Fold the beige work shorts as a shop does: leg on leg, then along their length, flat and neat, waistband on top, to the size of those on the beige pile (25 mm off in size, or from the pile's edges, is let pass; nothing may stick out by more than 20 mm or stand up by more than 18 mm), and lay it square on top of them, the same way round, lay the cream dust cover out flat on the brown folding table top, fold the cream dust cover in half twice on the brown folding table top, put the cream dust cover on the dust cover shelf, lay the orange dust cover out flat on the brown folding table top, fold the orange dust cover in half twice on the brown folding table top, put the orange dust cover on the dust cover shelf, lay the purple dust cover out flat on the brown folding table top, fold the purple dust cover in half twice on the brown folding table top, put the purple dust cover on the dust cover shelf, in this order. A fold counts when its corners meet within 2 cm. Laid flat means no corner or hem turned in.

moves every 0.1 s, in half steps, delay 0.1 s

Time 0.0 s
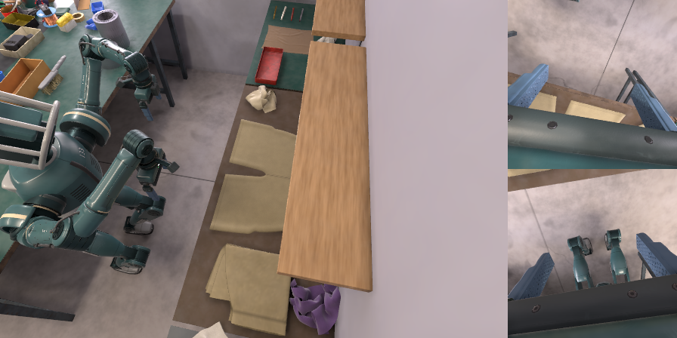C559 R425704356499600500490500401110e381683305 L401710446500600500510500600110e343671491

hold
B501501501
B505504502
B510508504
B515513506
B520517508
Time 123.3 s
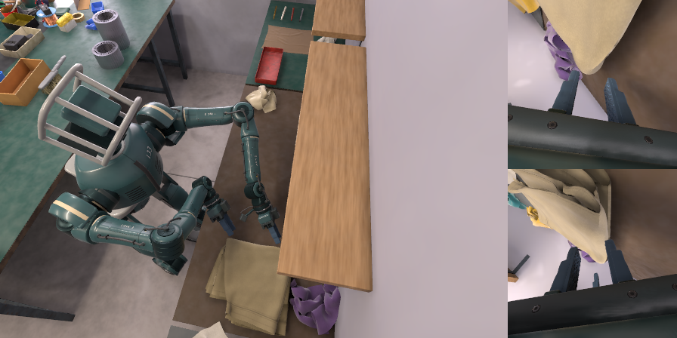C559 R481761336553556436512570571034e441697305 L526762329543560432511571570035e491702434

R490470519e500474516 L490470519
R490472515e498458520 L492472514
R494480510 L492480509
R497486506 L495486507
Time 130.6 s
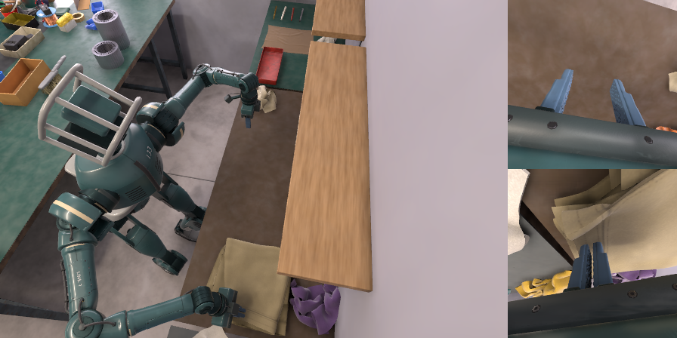C559 R493773264553584491518499598005e393710250 L498733449501600500518500598051e447709496

R500500500
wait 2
R500502500
R500506500
R500506500
R500506500498500501497
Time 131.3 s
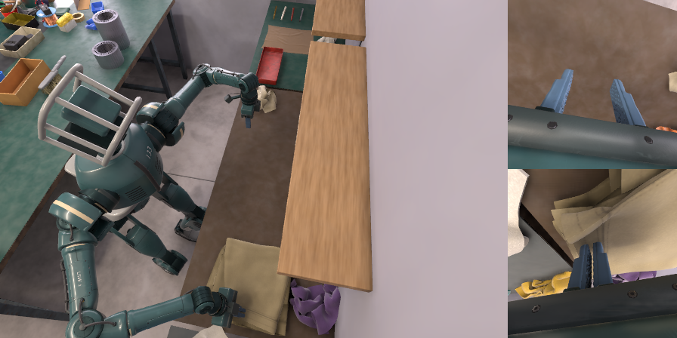C559 R493774264553584491518499598005e394710250 L498733450501600500518500598051e447709496

R500508500
R499508498500500500505
R499508498500500500507
R499506498
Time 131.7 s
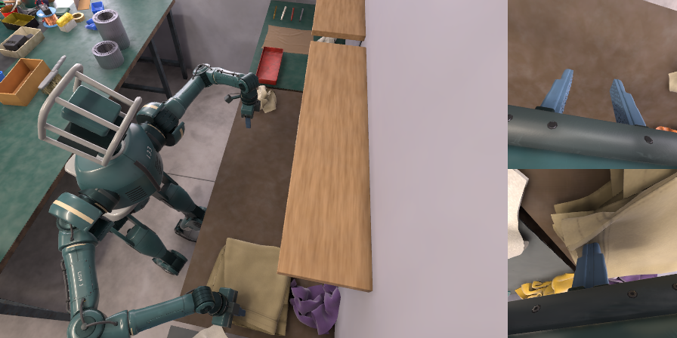C559 R493775264553584490518500598003e394711250 L498733450501600500518500598051e447709496

R500508500
R500500500
hold
hold
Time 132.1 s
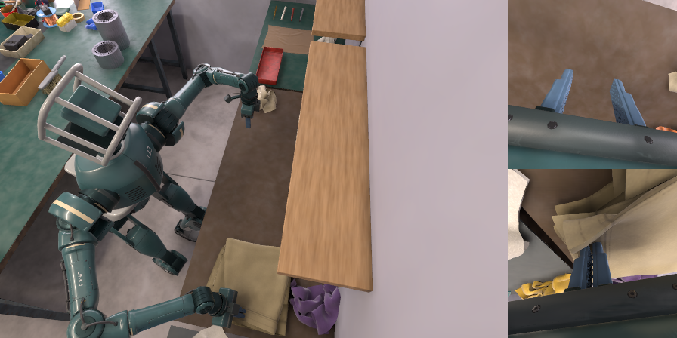C559 R493775264553584490518500598004e394710250 L498733450501600500518500598051e447709496

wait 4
R503502501
R506502499
R509502499
R511502498
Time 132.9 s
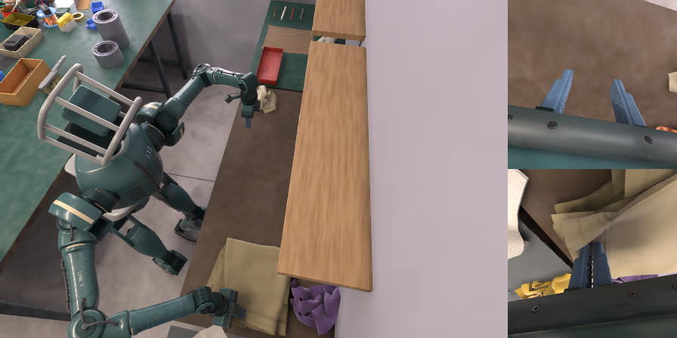C559 R494775264553584490518500598004e395711251 L498733450501600500518500598051e447709496

R511502496
R511502496
R511502498
R511502498
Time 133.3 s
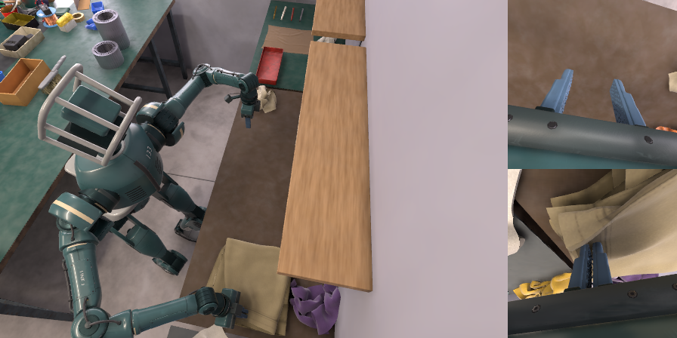C559 R496775263553585490518500598004e397711251 L498733450501600500518500598051e447709496

R511502498
R508502498
R506502499
R506502499
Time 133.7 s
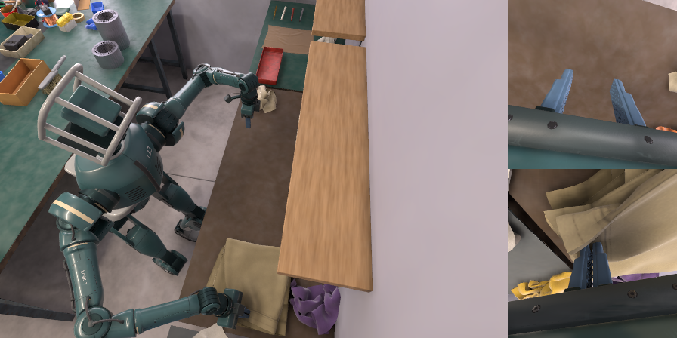C559 R497775263553585490518500598004e398711252 L498733450501600500518500598051e447709496

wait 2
R502502499
hold
R500494500500500500540
R499484498500500500540
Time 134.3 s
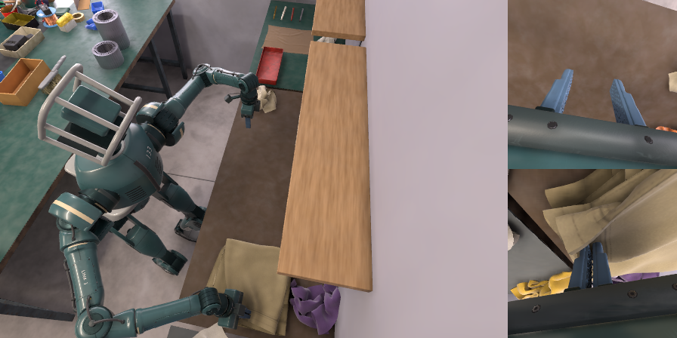C559 R498775263552585490518500598004e398711252 L498733450501600500518500598051e447709496

R495470499502500499540
R488456500502500499534
R477454500
R464462498
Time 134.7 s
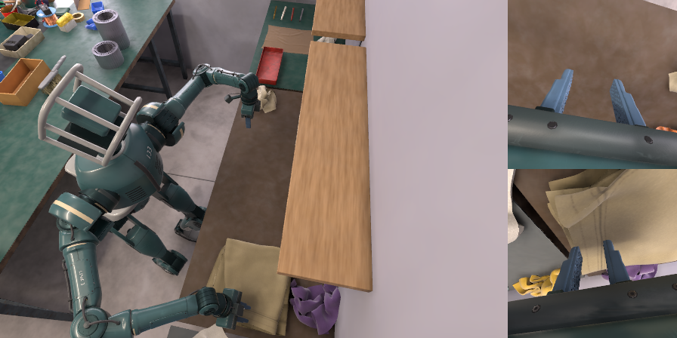C559 R496768263553584491518499598039e394708250 L498733450501600500518500598051e447709496

R454470497
R451472496
R454476497
R457480497
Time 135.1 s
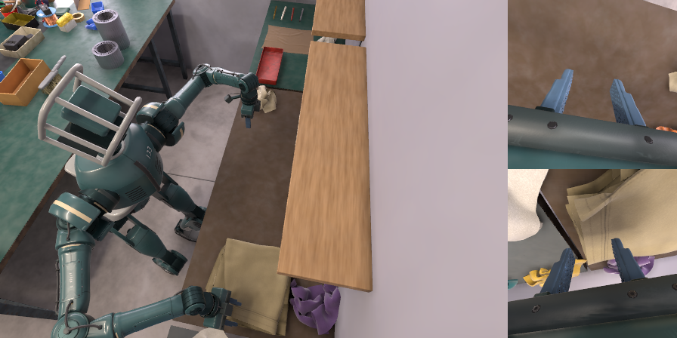C559 R486761262553584491518499598050e384705247 L498733450501600500518500598051e447709496

R467484498
R476488498
R486492499
hold
